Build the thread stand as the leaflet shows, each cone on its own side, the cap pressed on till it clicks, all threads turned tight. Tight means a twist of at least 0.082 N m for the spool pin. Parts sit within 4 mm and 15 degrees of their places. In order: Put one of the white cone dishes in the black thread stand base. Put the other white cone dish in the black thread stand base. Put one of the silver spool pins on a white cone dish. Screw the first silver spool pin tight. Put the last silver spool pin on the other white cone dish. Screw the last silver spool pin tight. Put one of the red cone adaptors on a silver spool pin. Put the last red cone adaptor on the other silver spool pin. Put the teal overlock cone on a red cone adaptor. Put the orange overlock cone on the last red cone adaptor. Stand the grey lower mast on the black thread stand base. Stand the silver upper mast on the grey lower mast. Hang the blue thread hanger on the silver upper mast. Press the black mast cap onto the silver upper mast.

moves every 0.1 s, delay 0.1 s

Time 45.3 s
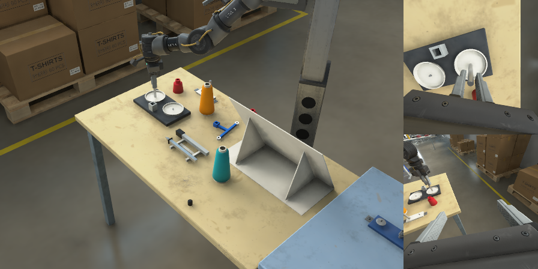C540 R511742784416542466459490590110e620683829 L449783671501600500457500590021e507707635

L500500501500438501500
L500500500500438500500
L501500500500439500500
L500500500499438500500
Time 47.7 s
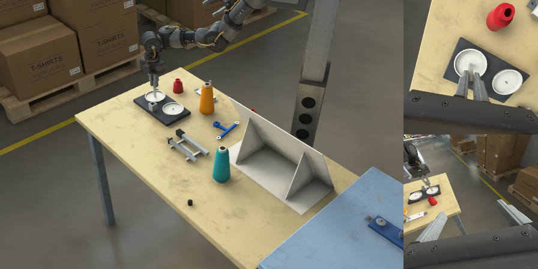C540 R511742784416542466459490590110e620683829 L449783671500600500584500445011e519712653

hold
L500500500500513500500
L500500500500535500500
L500500500500554500500
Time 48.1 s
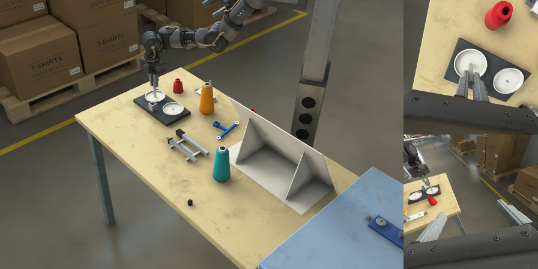C540 R511742784416542466458490590110e620683829 L449783671500600500572500430011e520713651

L500500500500561500500
L500500500500563500500
L500500500500562500500
L500500500500562500500
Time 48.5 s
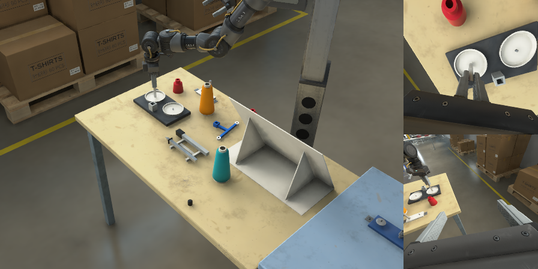C540 R511742784416542466458490590110e620683829 L449783671501600500497500400011e521715646

L500500500500561500500
L500500500500561500500
L500500499500561500500
L500500499500562500500
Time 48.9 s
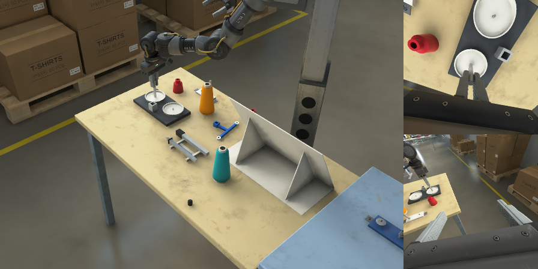C540 R511742784416542466458490590110e620683829 L449783671500600500424500435011e519715642

L500500499500562500500
L500500499500562500500
L500500499500562500500
L500500499500561500500
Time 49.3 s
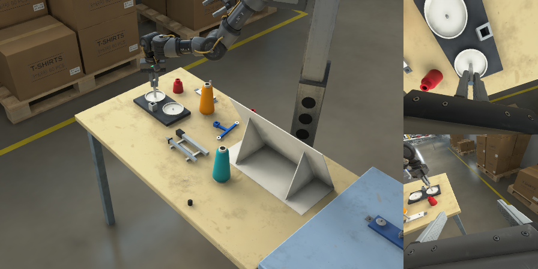C540 R511742784416542466459490590110e620683829 L449783671500600500400500503011e516713639

L500500499500561500500e483490492
L500500499500562500500
L499500499500561500500
L499500499500561500500
